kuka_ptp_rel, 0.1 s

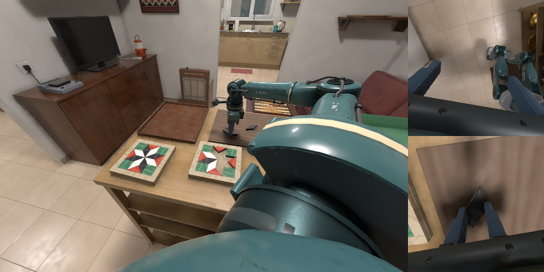R joints 95 93 -106 89 -90 78 -37, 346 -578 32, 1 0 -100, 55 -84 0, 28. L joints 23 121 11 108 132 -112 22, 262 402 379, 0 0 -100, 0 -100 0, 110. Torso joints 371. Base. Head -50 40. Camera 84 -65 468, 49 -59 -64, -77 -64 0

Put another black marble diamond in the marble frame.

R: PTP_REL {A1 0.51, A2 0.80, A3 1.06, A4 1.37, A5 0.03, A6 1.27, A7 1.56}
R: GRIP(20.1)
